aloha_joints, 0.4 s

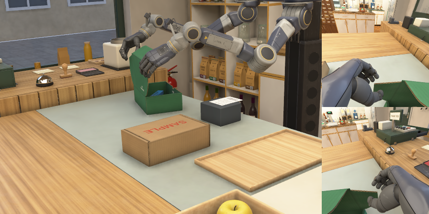R joints 29 66 -48 64 47 -58 53, 734 -178 1013, 27 59 -76, 92 -40 2, 28, tips 15 26 125, 21 69 125, 4 69 125, -12 70 121, -27 71 109. L joints 24 66 -39 56 48 -59 42, 746 170 1009, 22 -61 -76, -95 -33 -1, 29, tips 15 -25 124, 21 -69 125, 4 -69 125, -12 -69 122, -28 -71 109. Torso joints 553. Base. Camera 1189 1761 1338, -28 -92 -28, -95 31 -5
[0.421, 1.150, -0.687, 0.984, 0.846, -1.033, 0.738, 0.30, 0.015, -0.025, 0.124, 0.021, -0.069, 0.125, 0.004, -0.069, 0.125, -0.012, -0.069, 0.122, -0.028, -0.071, 0.109, 0.511, 1.149, -0.829, 1.112, 0.816, -1.019, 0.930, 0.29, 0.015, 0.026, 0.125, 0.021, 0.069, 0.125, 0.004, 0.069, 0.125, -0.012, 0.070, 0.121, -0.027, 0.071, 0.109, 0.553, 0.000, 0.000, 0.000]

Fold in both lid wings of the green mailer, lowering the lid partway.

[0.401, 1.133, -0.726, 1.008, 0.818, -1.006, 0.799, 0.19, 0.016, -0.034, 0.122, 0.021, -0.063, 0.124, 0.004, -0.065, 0.124, -0.012, -0.067, 0.122, -0.028, -0.069, 0.109, 0.475, 1.136, -0.841, 1.112, 0.777, -1.005, 0.975, 0.20, 0.015, 0.034, 0.122, 0.021, 0.063, 0.124, 0.004, 0.066, 0.125, -0.012, 0.066, 0.121, -0.027, 0.068, 0.109, 0.553, 0.000, 0.000, 0.000]
